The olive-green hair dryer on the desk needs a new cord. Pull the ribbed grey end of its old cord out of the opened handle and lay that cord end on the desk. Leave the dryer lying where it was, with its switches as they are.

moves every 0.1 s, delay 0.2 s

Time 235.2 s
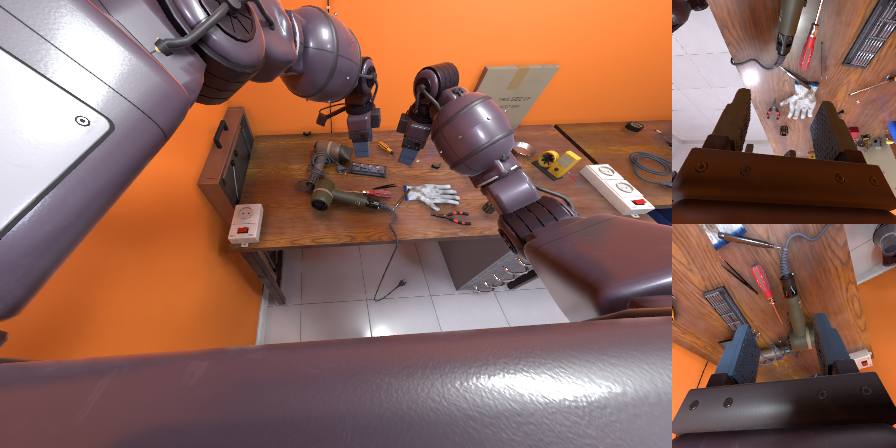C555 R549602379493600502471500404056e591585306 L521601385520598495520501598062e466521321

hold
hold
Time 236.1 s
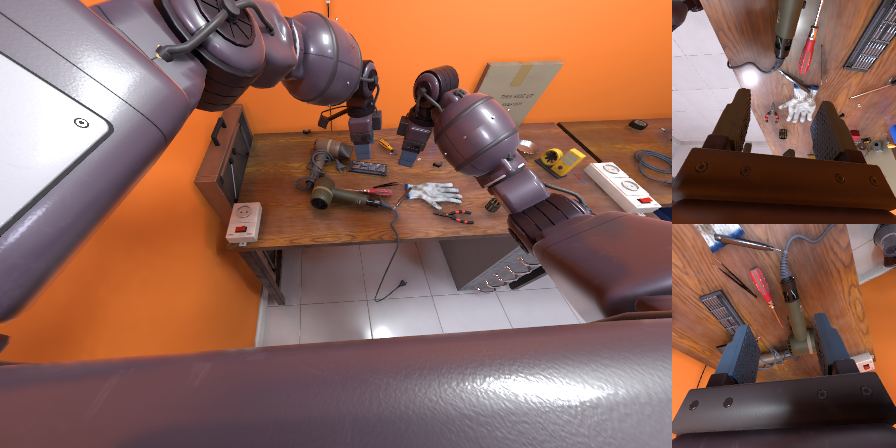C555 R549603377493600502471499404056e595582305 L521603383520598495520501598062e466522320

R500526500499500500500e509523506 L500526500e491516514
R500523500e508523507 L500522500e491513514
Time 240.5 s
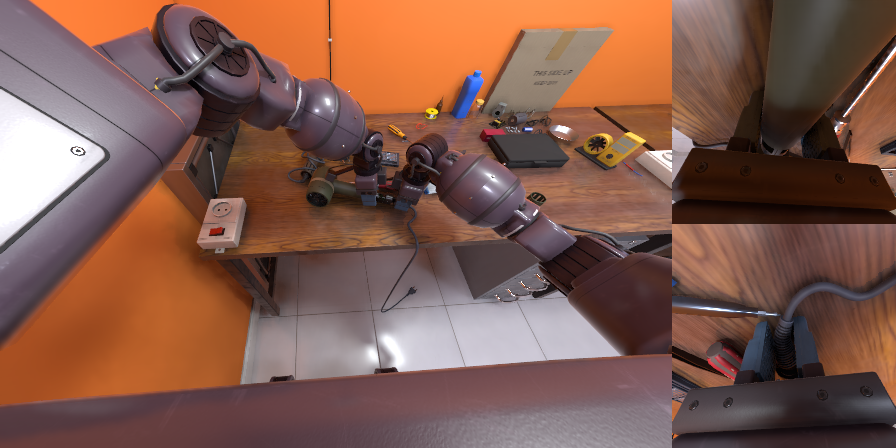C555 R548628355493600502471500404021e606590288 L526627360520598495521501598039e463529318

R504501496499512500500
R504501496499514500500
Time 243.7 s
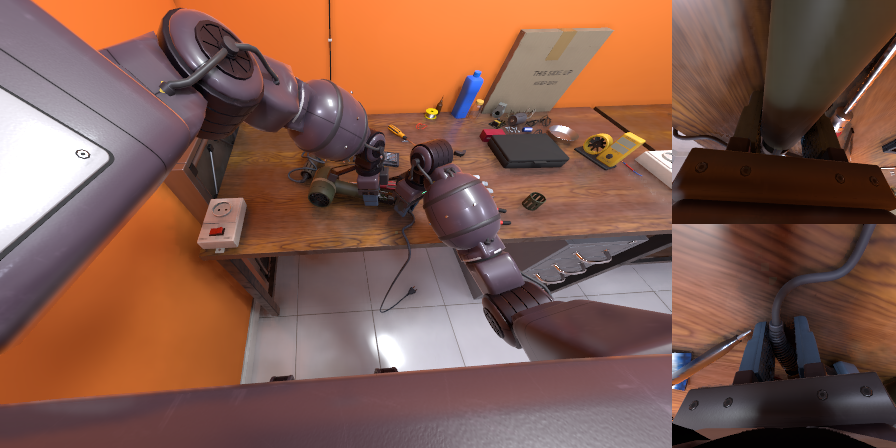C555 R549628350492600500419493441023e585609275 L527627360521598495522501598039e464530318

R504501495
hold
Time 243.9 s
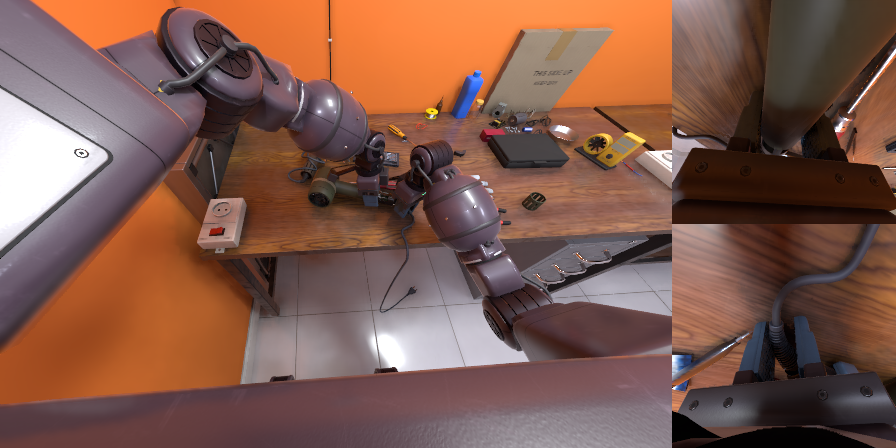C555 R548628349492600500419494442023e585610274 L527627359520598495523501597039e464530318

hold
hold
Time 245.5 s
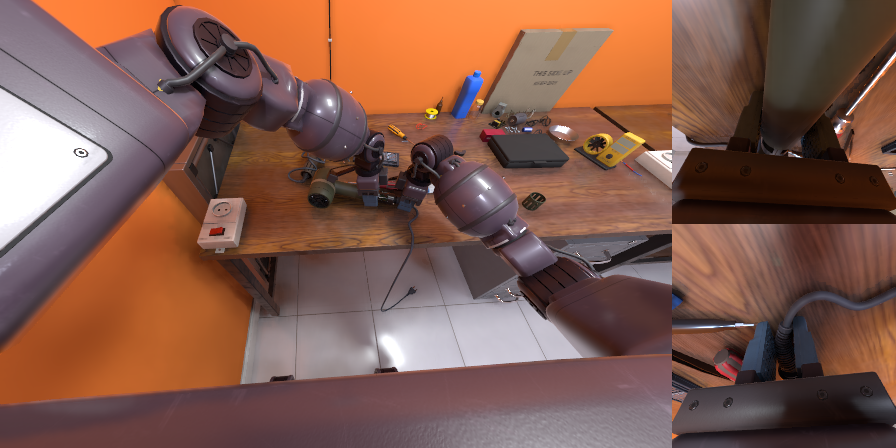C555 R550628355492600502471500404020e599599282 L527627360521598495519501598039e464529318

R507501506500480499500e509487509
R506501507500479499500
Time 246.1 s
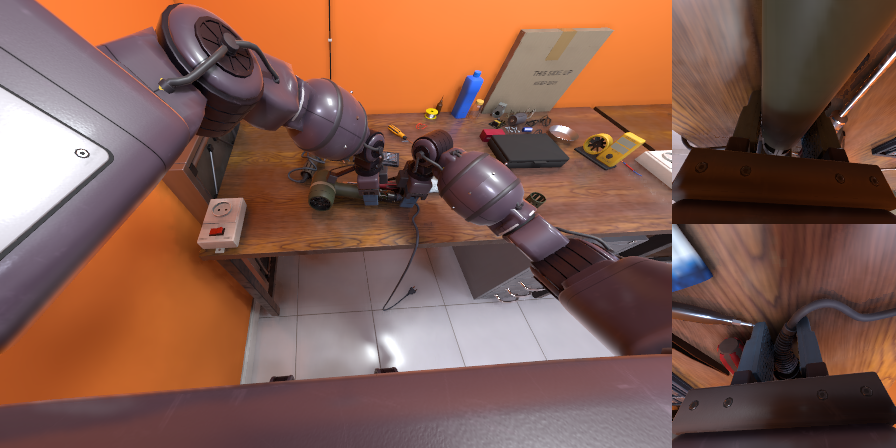C555 R551628359491600499499499400025e604592288 L527627361521598497514500599040e464529318

R505501504501489499500
hold
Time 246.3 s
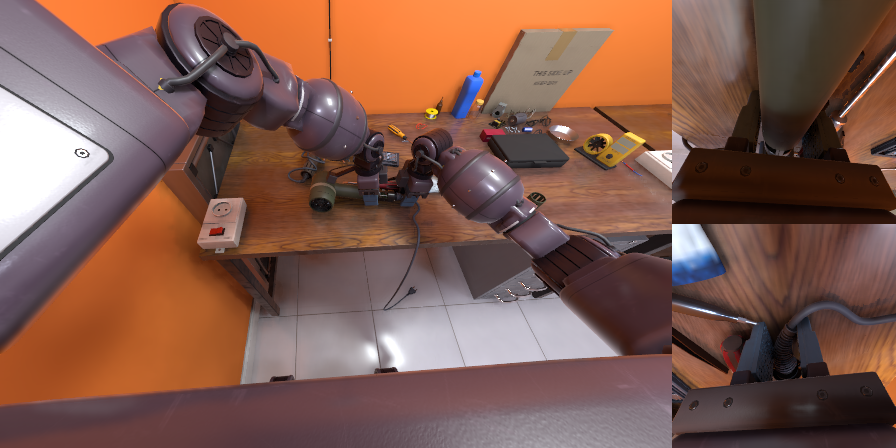C555 R551628360491600499506499400026e604591289 L527627361521598497514500599041e464529318

hold
hold
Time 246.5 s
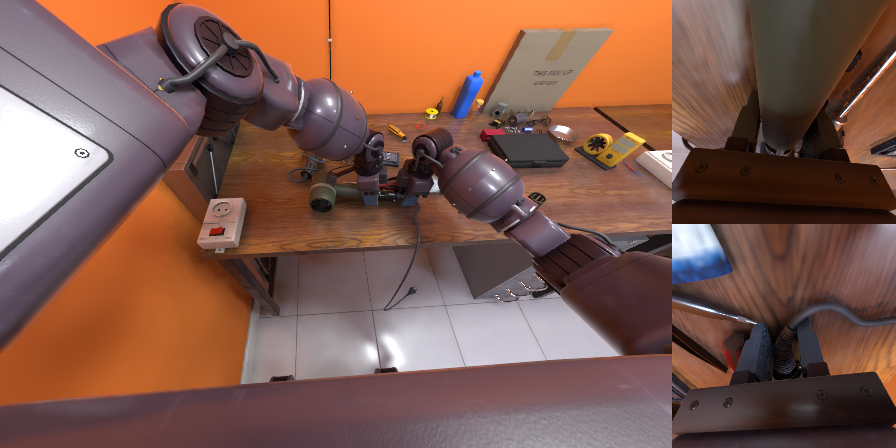C555 R552628360491600499508499400026e604590289 L527627361521598497513500599041e464529318

hold
hold
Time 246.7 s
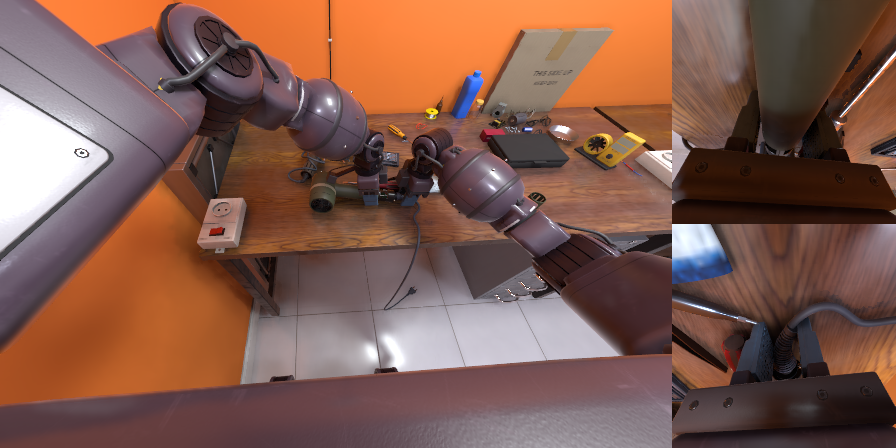C555 R552628360491600499508500400026e604590289 L527627361521598497513500599041e464529318

hold
hold
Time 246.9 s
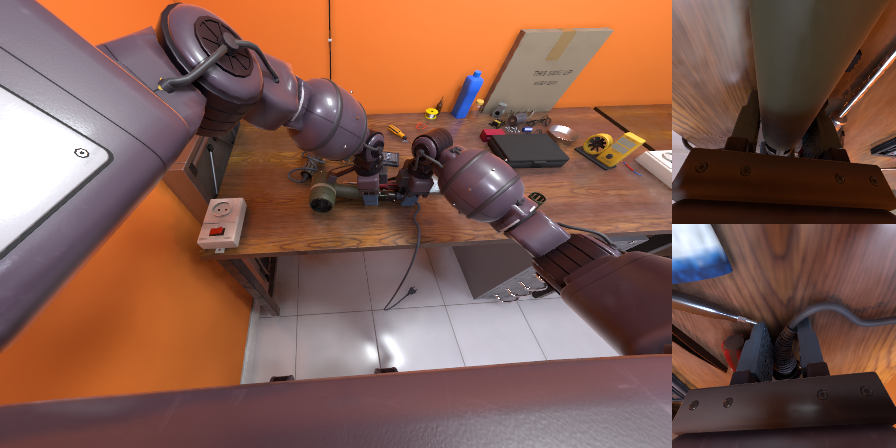C555 R552628360491600499508500400026e604590289 L527627361521598497513500599041e464529318

hold
hold
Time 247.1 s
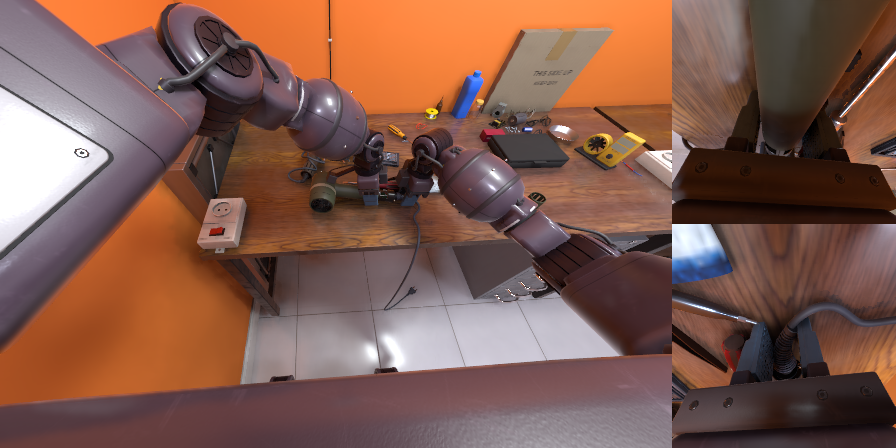C555 R552628360491600499508500400026e604590289 L527627361521598497513500599041e464529318

hold
hold
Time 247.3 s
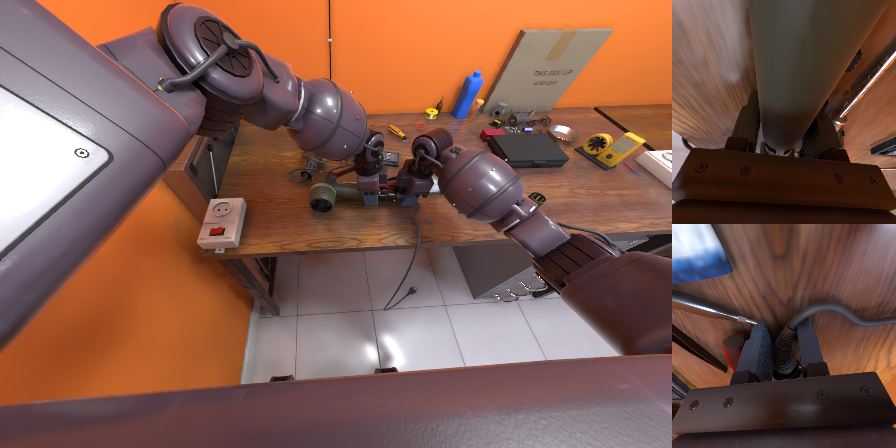C555 R552628360491600499508500400026e604590289 L527627361521598497513500599041e464529318

R506501503501491499500
R505501502500490499500 L498500501500503500490
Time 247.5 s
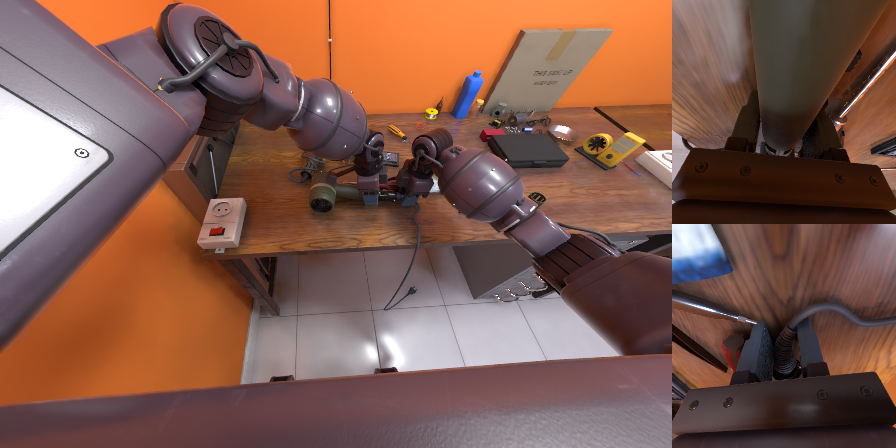C555 R552628360492600499509500400024e604590289 L527627360520598496515500599040e464529318

R507501502500489499500 L498500501500501500490
R507501501500489499500 L498500501500501500490
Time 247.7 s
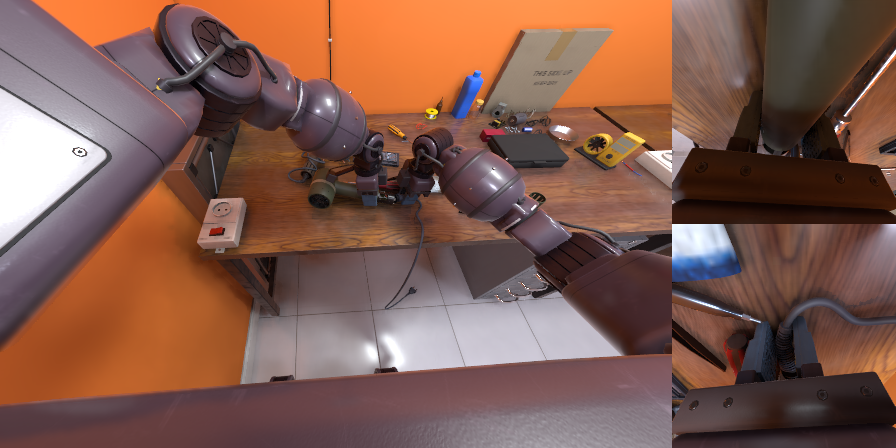C555 R552628361491600499515500401020e605590290 L527627360520598496519500598039e464529318

R504500501500490499500
R502499501500492500500
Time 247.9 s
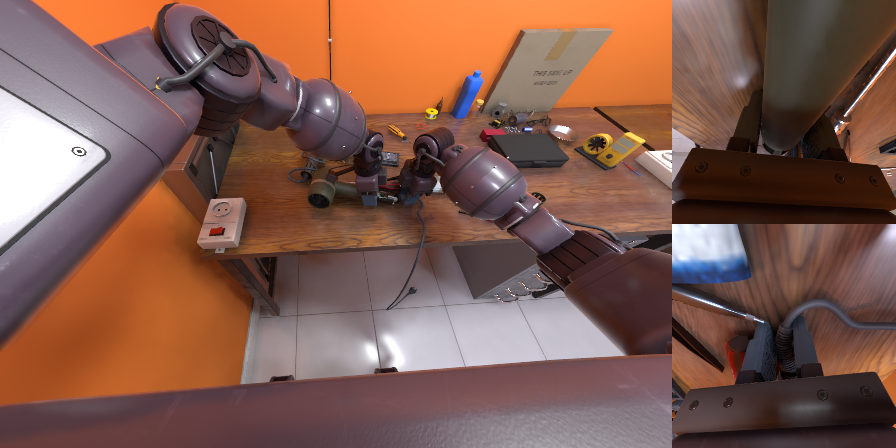C555 R554628361492600498522500402020e605589290 L526627360520598496520500598039e464529318

R501499501500495500500
hold
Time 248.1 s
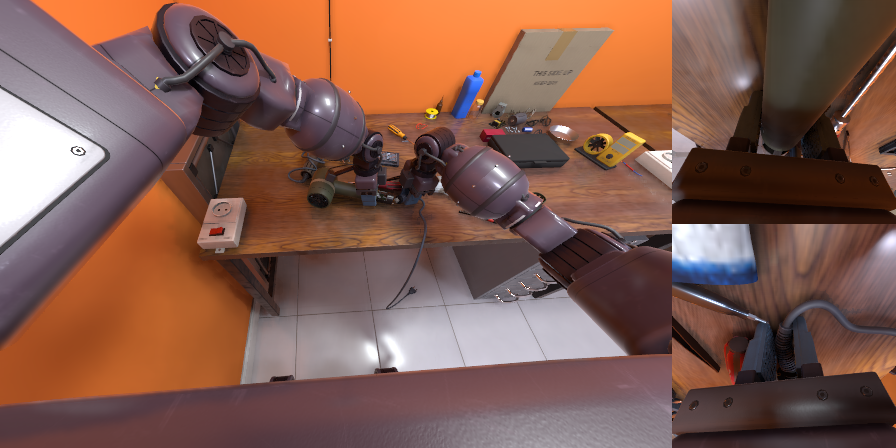C555 R554628361493600497528500404020e606588290 L526627360520598496520500598039e463529318

hold
R500500501
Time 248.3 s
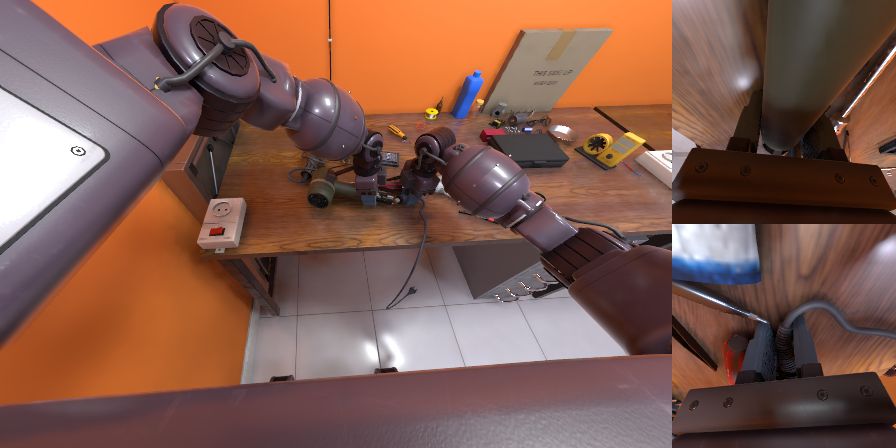C555 R554628361493600497531499405020e606587291 L526627360520598496520500598039e463529318

hold
hold
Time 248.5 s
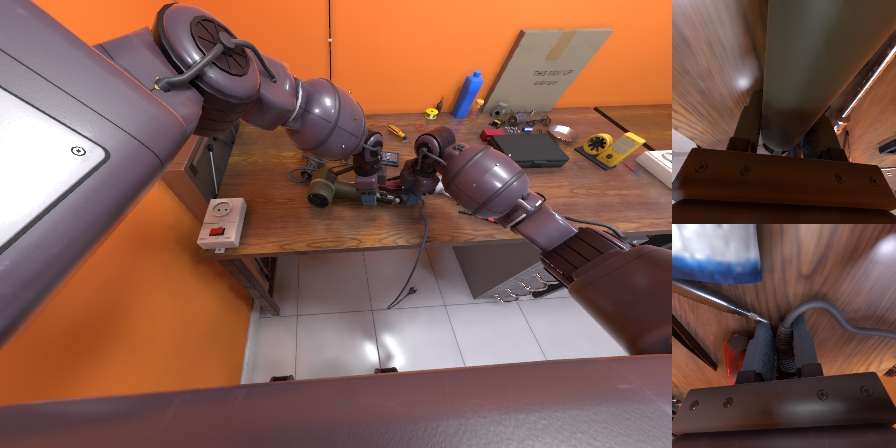C555 R554628361493600497531499405020e606587291 L526627360520598496520500598039e463529318

hold
hold
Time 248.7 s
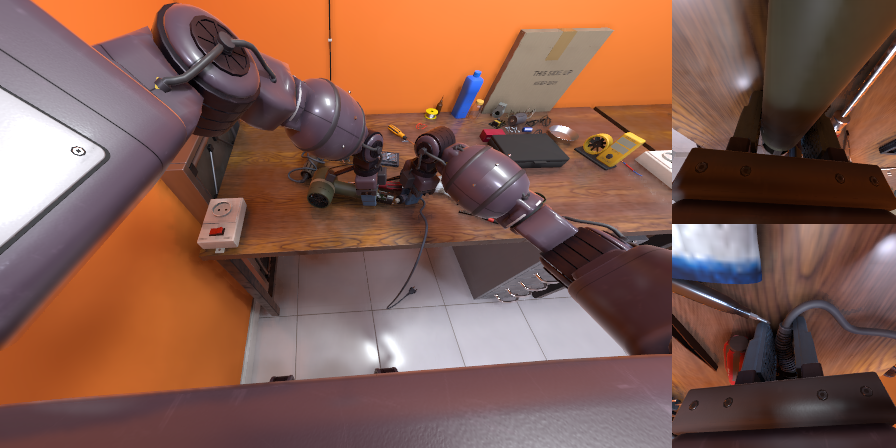C555 R554628361493600497531499405020e606587291 L526627360520598496520500598039e463529318

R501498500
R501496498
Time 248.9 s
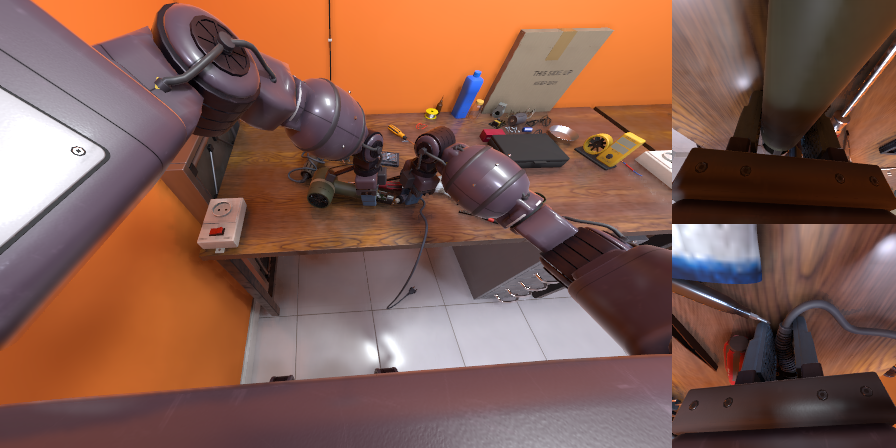C555 R554628361493600497531499405020e606587291 L526627360520598496520500598039e463529318

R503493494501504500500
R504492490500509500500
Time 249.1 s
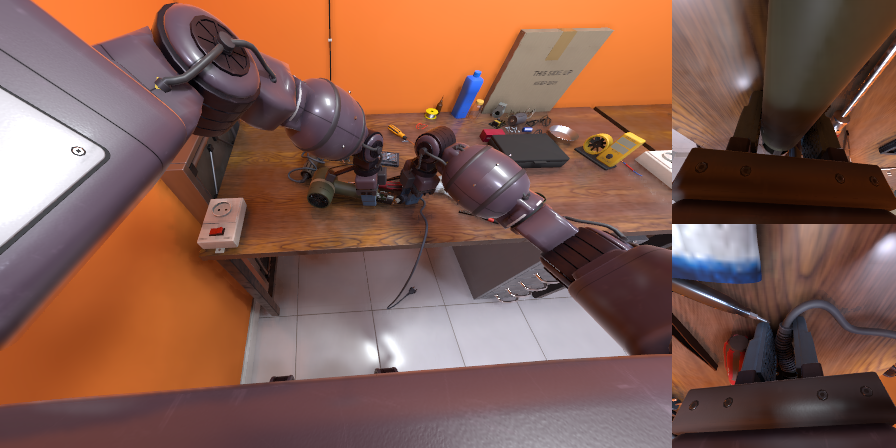C555 R554628361493600497531500405020e606587291 L526627360520598496520500598039e464529318

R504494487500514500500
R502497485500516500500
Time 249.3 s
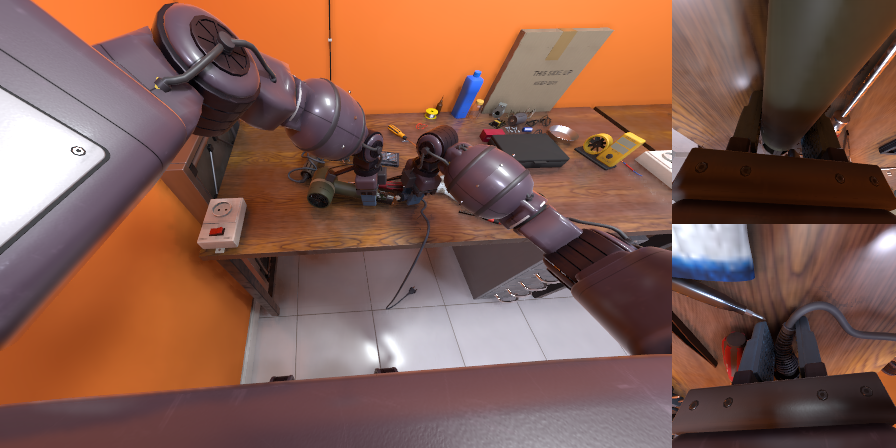C555 R555626359493600498527500404025e607587290 L526627360520598496520500598039e464529318

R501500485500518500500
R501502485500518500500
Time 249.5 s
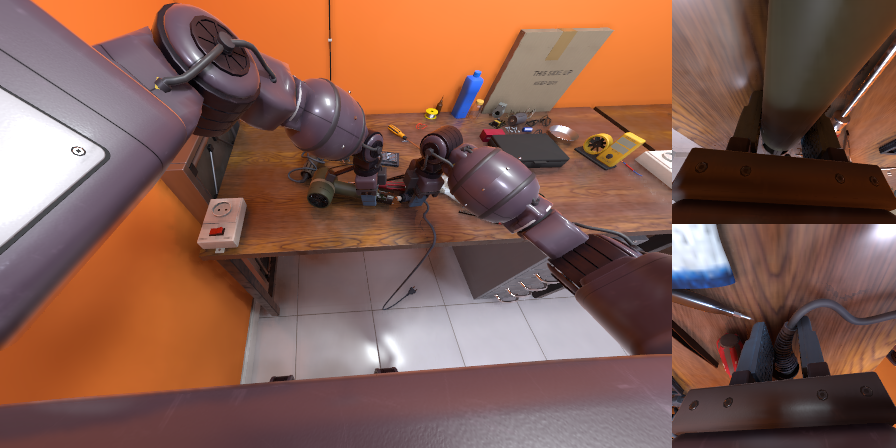C555 R556625356493600499516500401027e609588288 L526627360520598496520500598039e463529318

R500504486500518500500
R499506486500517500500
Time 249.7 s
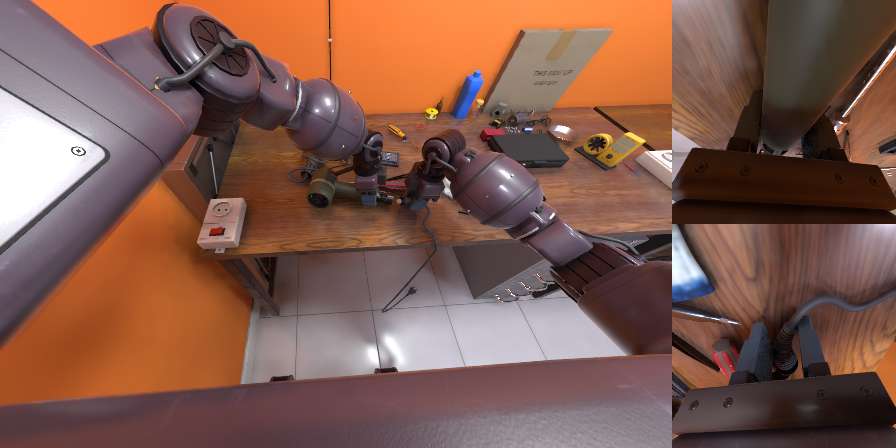C555 R556625353492600500503500400028e610590285 L526627360520598496520500598039e463529318

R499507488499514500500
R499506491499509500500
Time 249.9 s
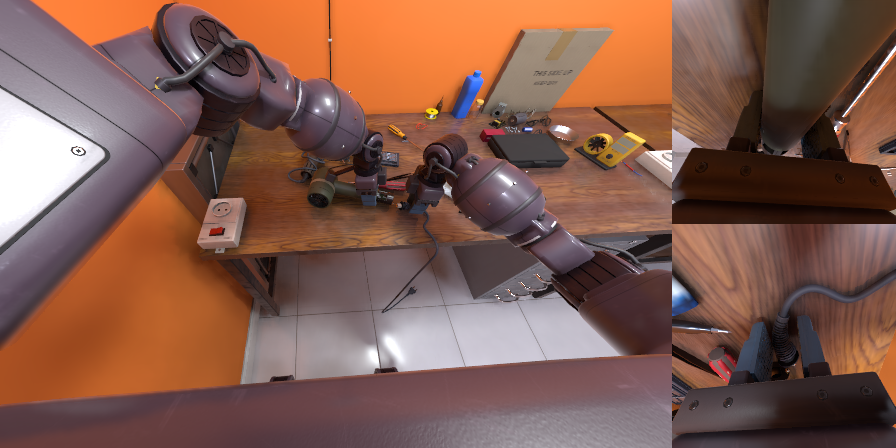C555 R556626350493600501491500400028e610592282 L526627360520598496520500598039e463529318

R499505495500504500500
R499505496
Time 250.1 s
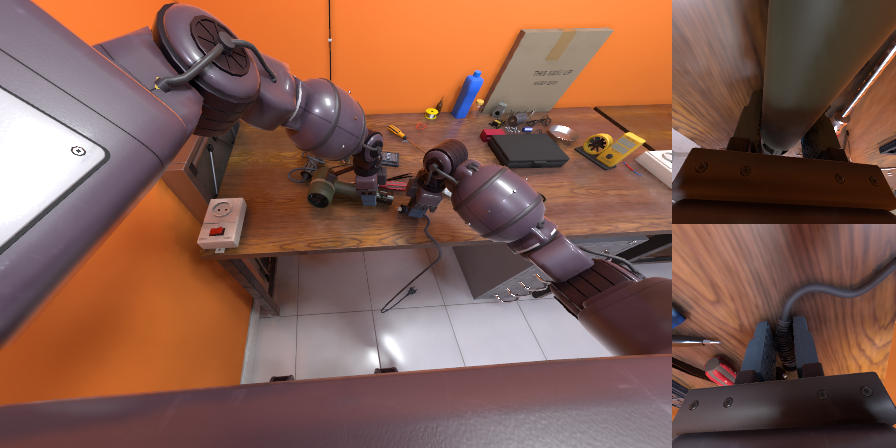C555 R556627348493600501481500402019e610594279 L526627360520598496520500598039e463529318

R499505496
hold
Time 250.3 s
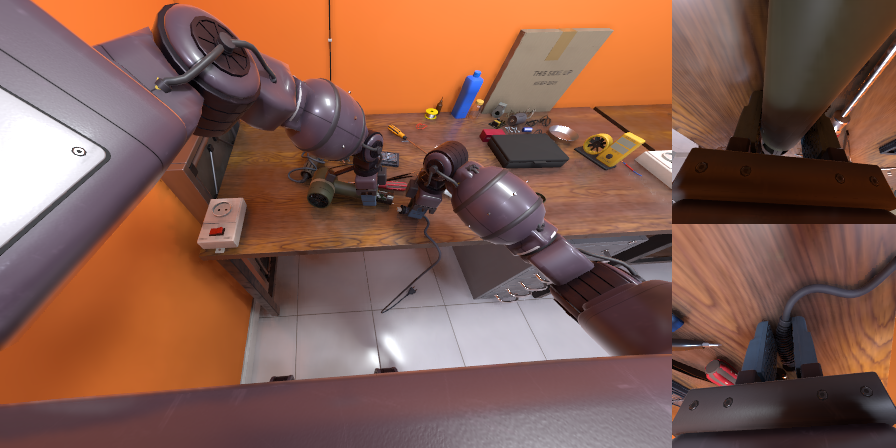C555 R556627348492600503479501402019e610595278 L526627360520598496520500598039e463529318

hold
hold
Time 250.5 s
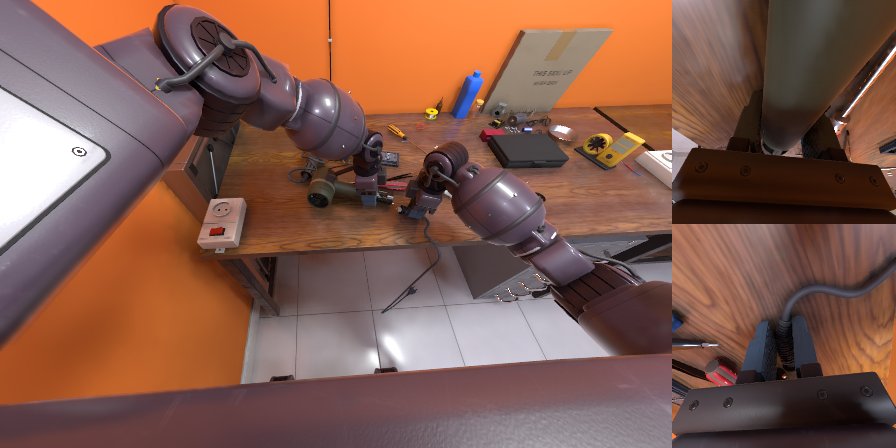C555 R556627348492600503479501402019e610595278 L526627360520598496520500598039e464529318

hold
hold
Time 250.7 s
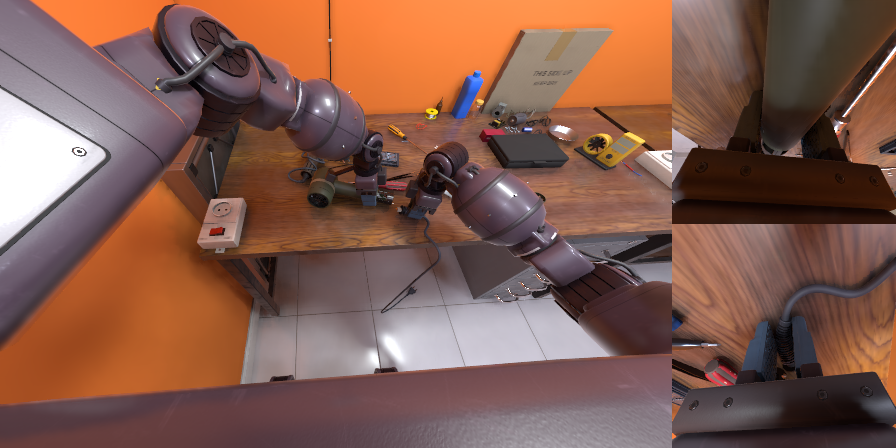C555 R556627348492600503479501402019e610595278 L526627360520598496521500598039e464529318

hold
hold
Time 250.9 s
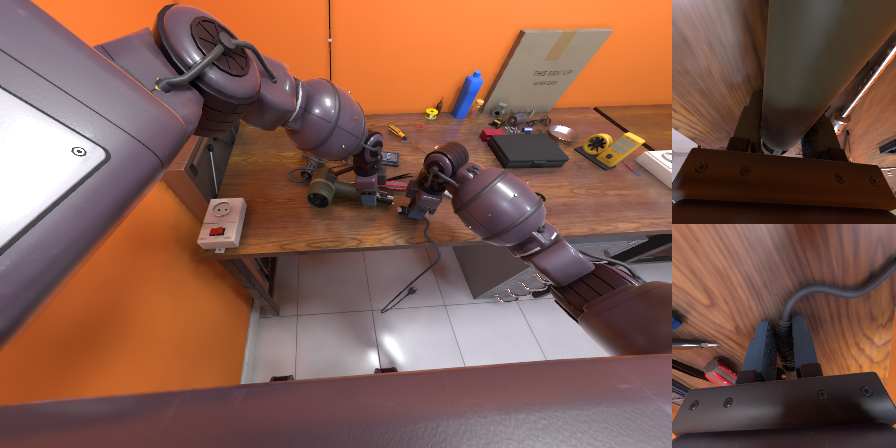C555 R556627348492600503479501402019e610595278 L526627360520598496521500598039e463529318

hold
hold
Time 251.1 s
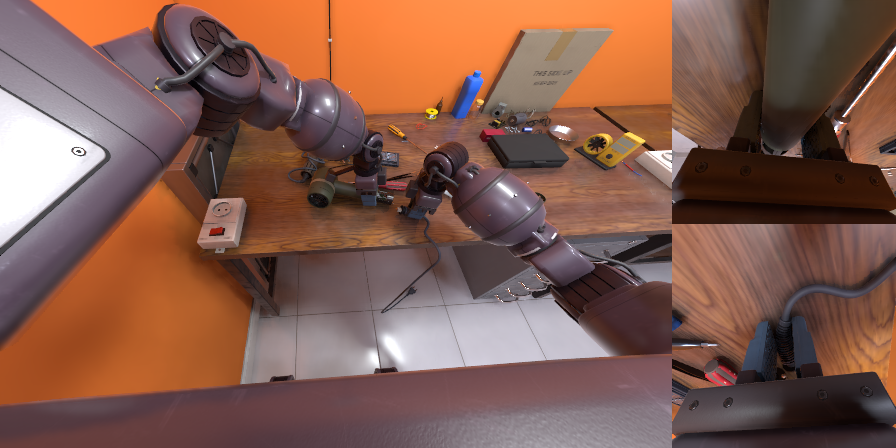C555 R556627347492600503479501402019e610595278 L526627360520598496521500598039e463529318

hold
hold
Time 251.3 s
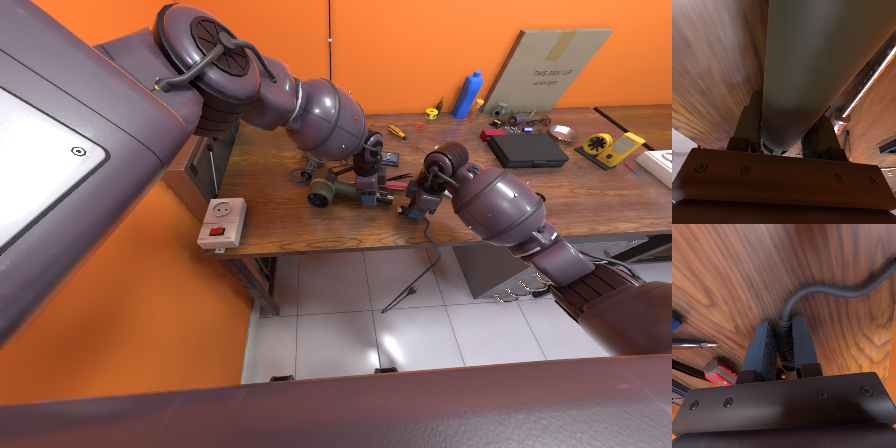C555 R556627347492600503479501402019e610595278 L526627360520598496521500598039e463529318

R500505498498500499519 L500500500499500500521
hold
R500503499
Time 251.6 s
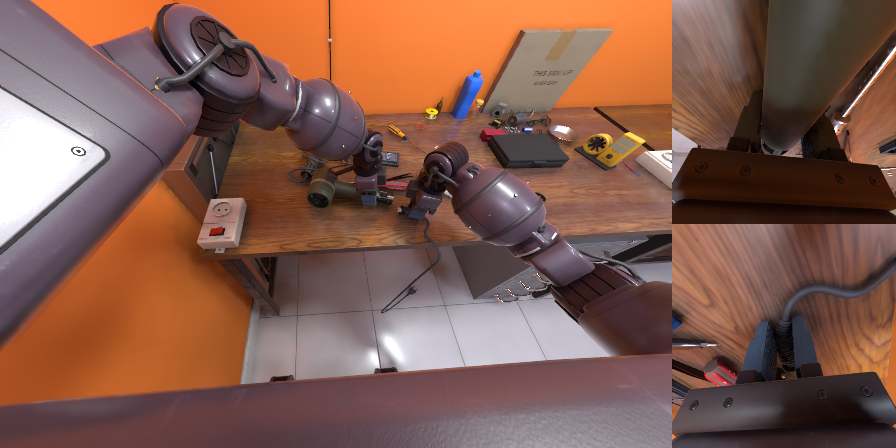C555 R556627347492600503479501402019e610595278 L526627360520598496521500598039e463529318

R500500499 L500497501
R500494500500499500500 L500492501
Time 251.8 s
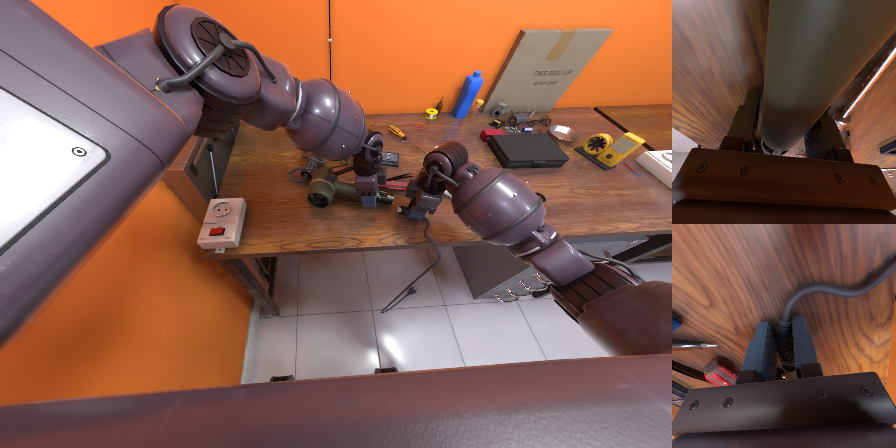C555 R556627347492600502479500402019e610595278 L526627360520598495521501598053e464529318

R500485501 L500484501
R500481500 L500481500
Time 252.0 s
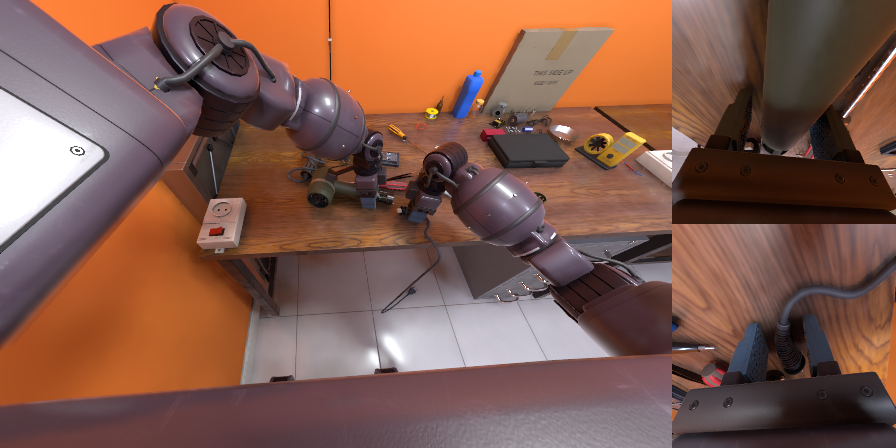C555 R556627347493600501479500402038e610595277 L526626360520598495521501598060e463529318

R500480502 L500480501
R501480504500499500500e504489510 L499480500500500500500
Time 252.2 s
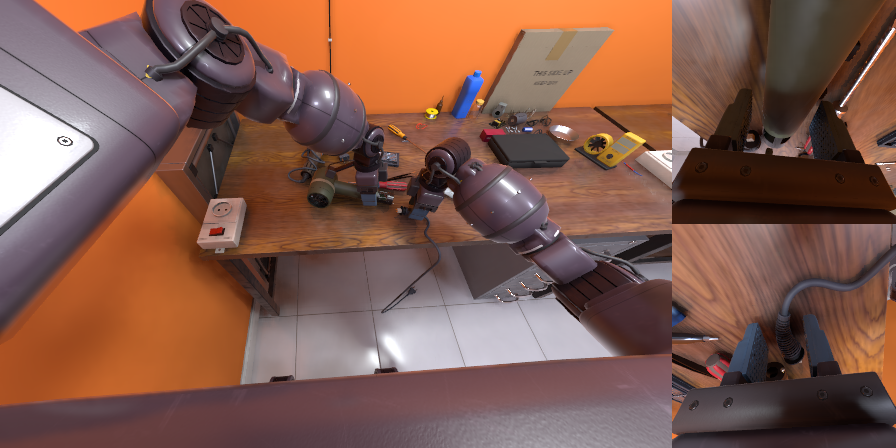C555 R556624347492600502479500402038e611594278 L526622360520598495521501598060e463527318

R502480506500493499500e510481514 L498479500
R504481508500487499500e511477516 L497479499
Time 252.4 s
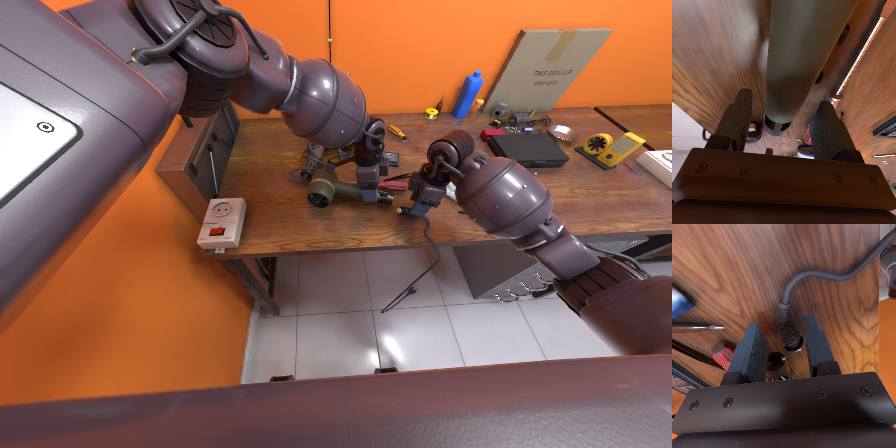C555 R556619348492600502479500402038e611593280 L526618360520598495521501598060e462523318

R504484511500483499500e513472518 L495480498
R505488513500481499500e511473517 L494480497
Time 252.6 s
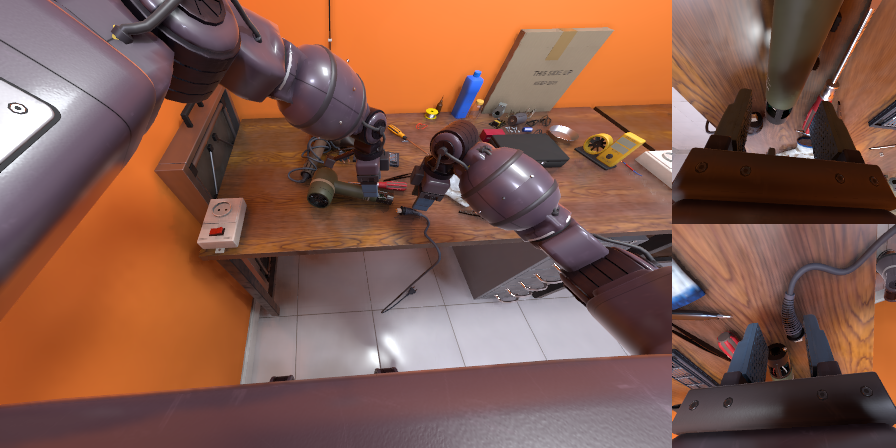C555 R556615349493600502486501401038e613590282 L526614360520598496520500598060e461519319

R507490515500480499500e507478515 L491481495
R506492516500480500500 L490483493
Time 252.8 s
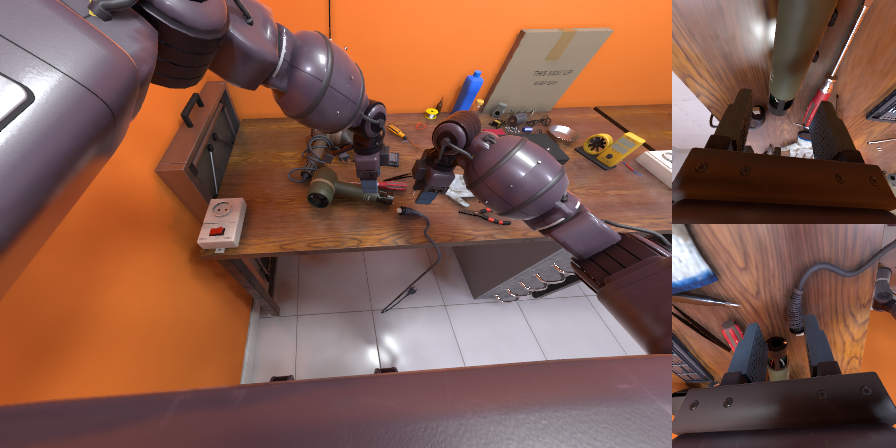C555 R557612351494600501498501400038e615584286 L524610360520598496520500598060e460515318

R507494519501480499500 L488485492
R507495520501480499500 L487486492
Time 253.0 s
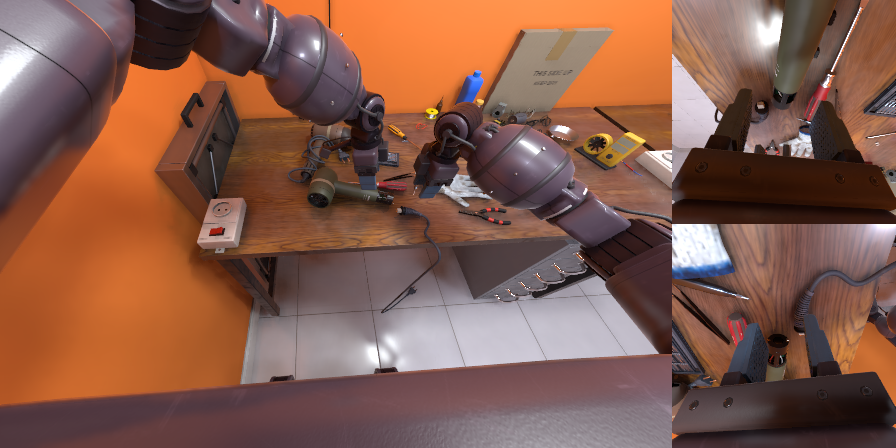C555 R558610354494600500512501401038e617579289 L523606359520598496520500598060e457511318

R508496520501481499500 L485486491
R508498520501481499500 L484486491
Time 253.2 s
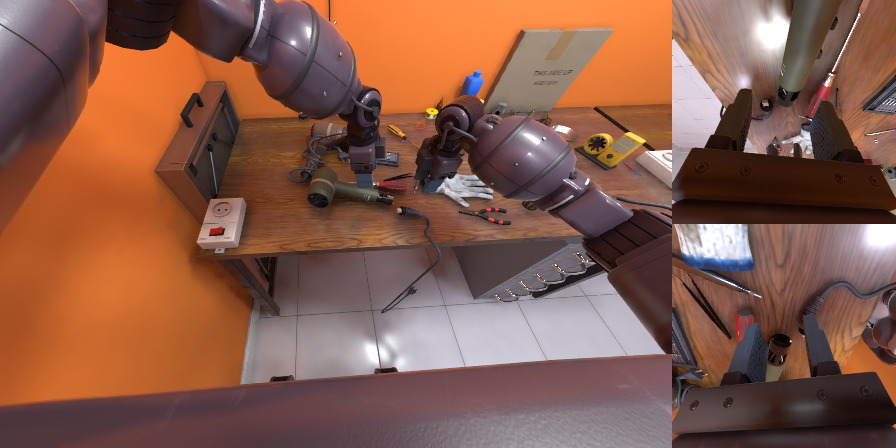C555 R560609358495600500527501404038e617576292 L520602357520598496520500598060e455507318

R507498520501480499500 L485488490
R506498519500480499500 L485488490
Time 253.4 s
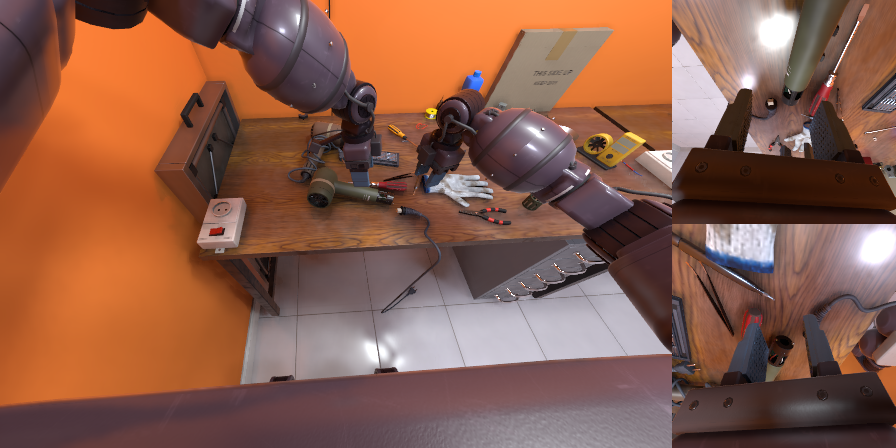C555 R561608363496600500540501408038e616574294 L517599355520598496520500598060e452503318

R507498518500480499500 L485488490
R507497519501481499500 L486488490
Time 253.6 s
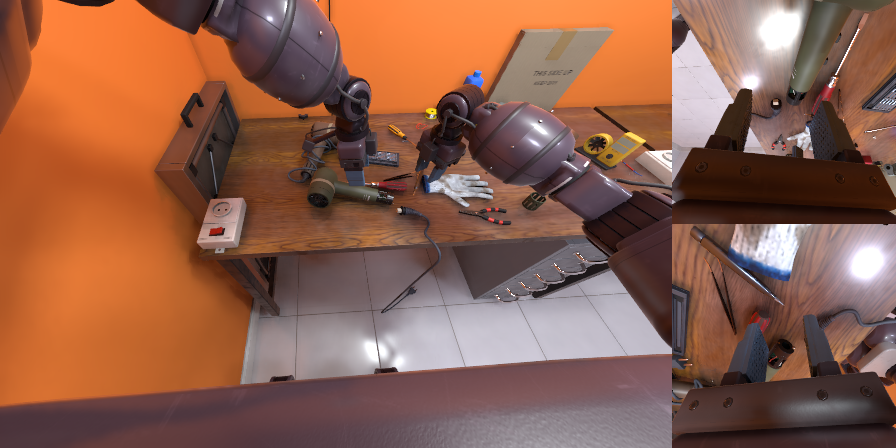C555 R563608367496600499553501415038e615571297 L514597353520598496520500598060e449499317

R508497519501481499500 L489491492
R508498519501480499500 L492494495
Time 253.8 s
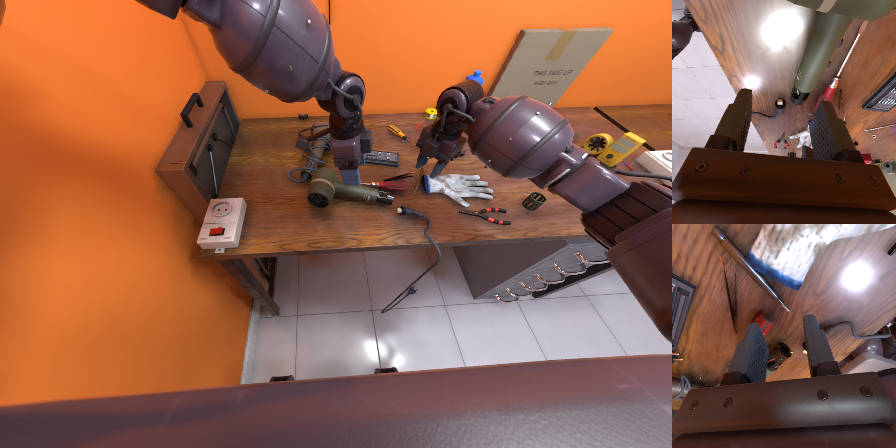C555 R564607370497600499564501423038e614569299 L511594351520598496520500598060e446495316

R508498519501480499500 L496498498
R507498518501481499500
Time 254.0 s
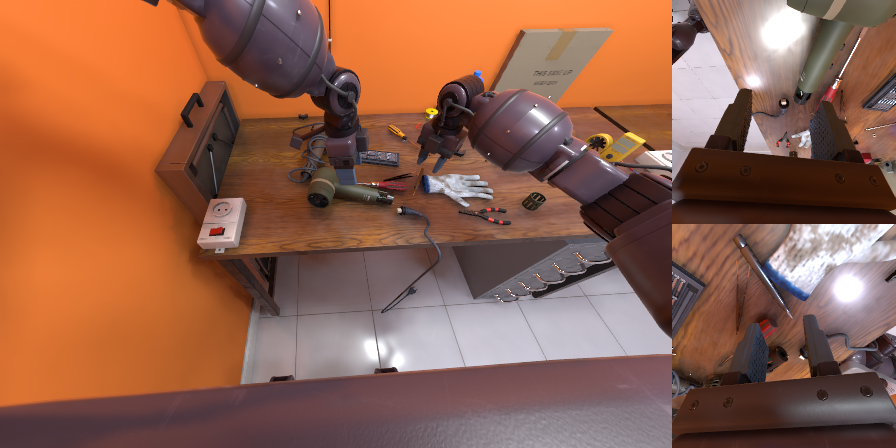C555 R566606374498600499574501433038e613567301 L509592350520598496520500598060e444492315

R506498515501485499500
R504498510500489499500
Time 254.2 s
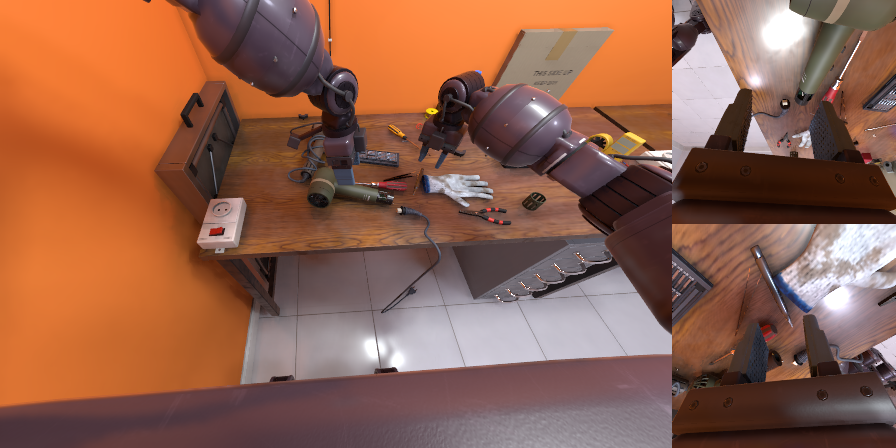C555 R567606378499600499583501444038e612565303 L508592349520598495520500598060e443491315

R502499505 L500500500
R500500502500498500500
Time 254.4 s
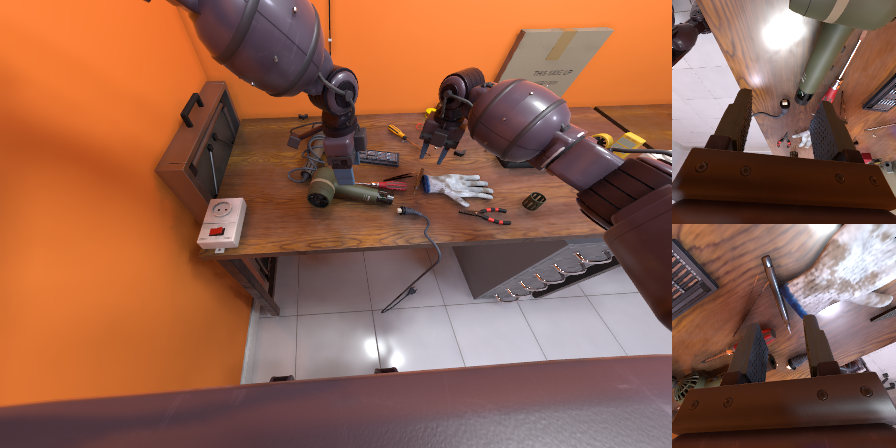C555 R568606381499600500588500453038e611563305 L508592349520598495520500598060e443491315

hold
hold
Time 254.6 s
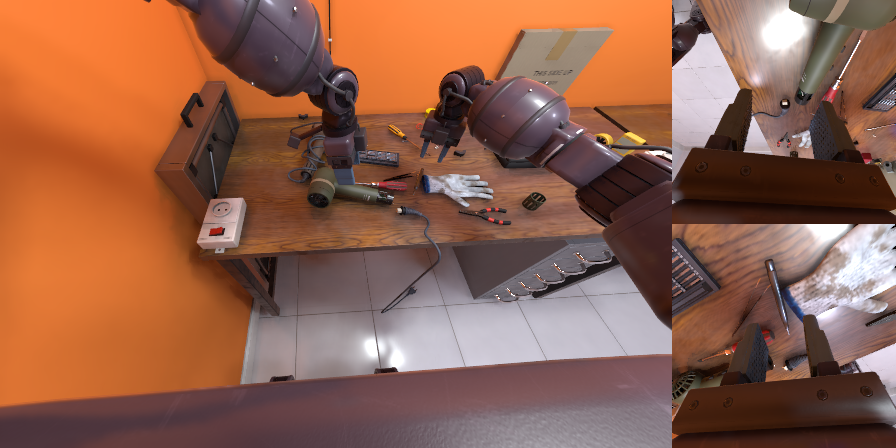C555 R568606382500600499590500455038e610562306 L508592349520598495521500598060e443491315

R498505496500500500485
R496510493500499500500
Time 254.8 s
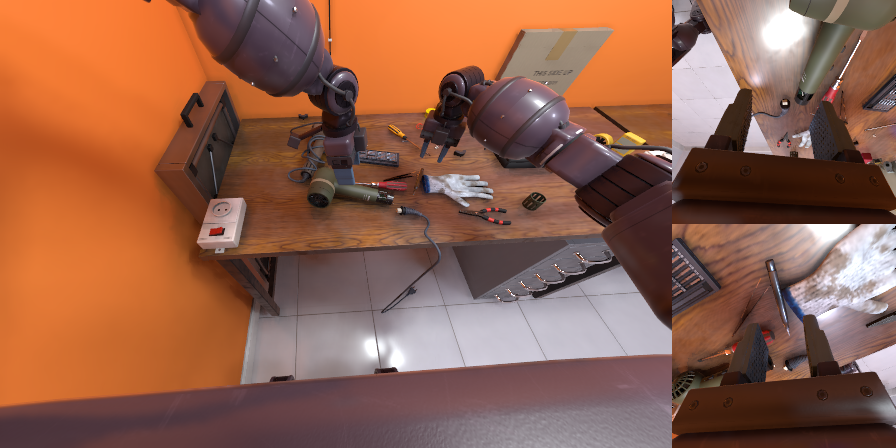C555 R568606382500600499590500456038e610562306 L508592349520598495521500598060e443491315

R493517489500498500500
R491521488500497500500
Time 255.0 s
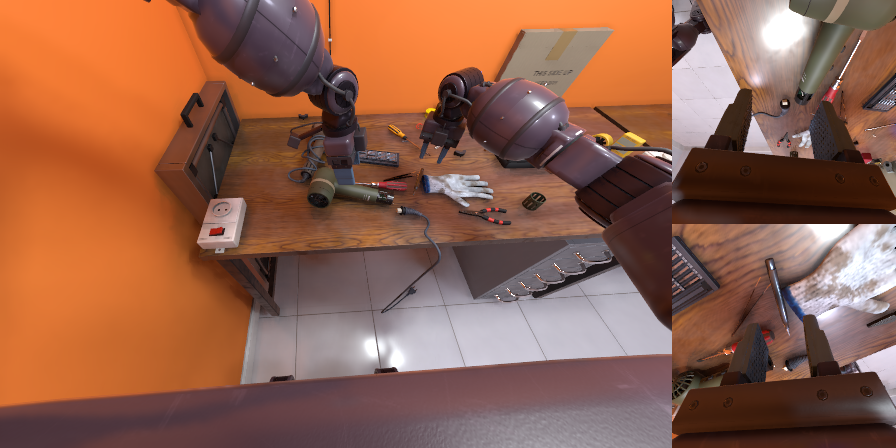C555 R568607381500600499590500456038e610563306 L508592349520598495521500598060e443491315

R490524486500497500500
R491524487500497500500
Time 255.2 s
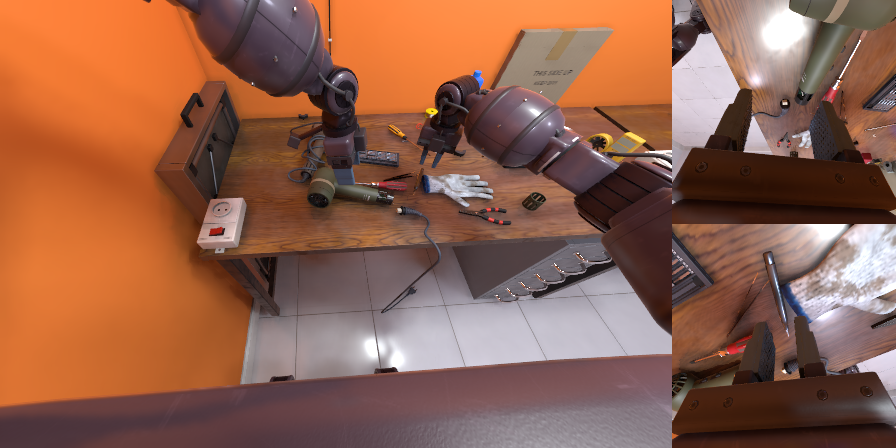C555 R566610379500600499590500457023e611564305 L508592349520598495521500598060e443491315

R493525489
R495525492
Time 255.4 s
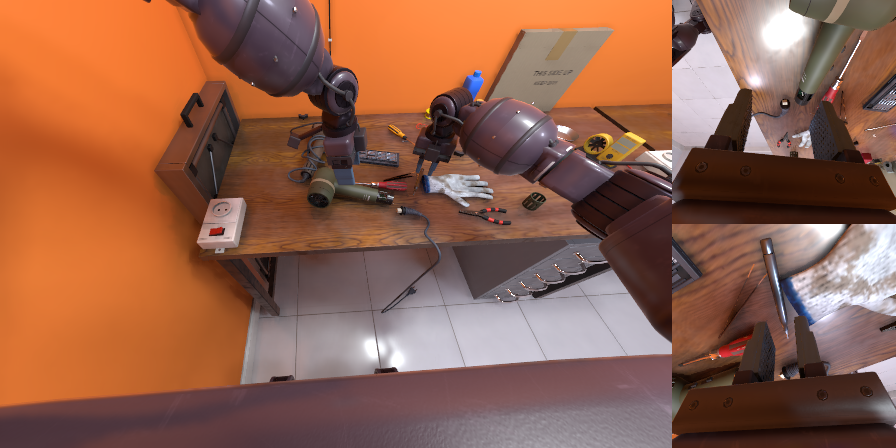C555 R564615376500600499591500459023e611567303 L508592349520598495521500598060e443491315

R497522495
R499518497
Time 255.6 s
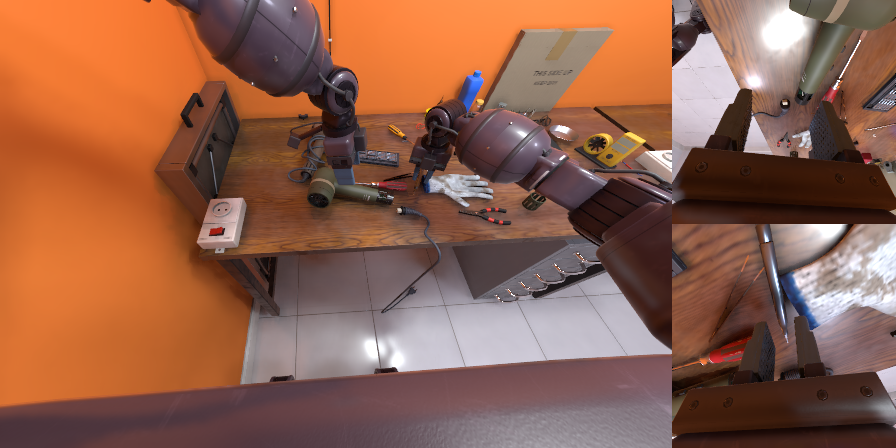C555 R563622374500600499592500461023e610571301 L508592349520598495521500598060e443491315

R499512500
R500508500
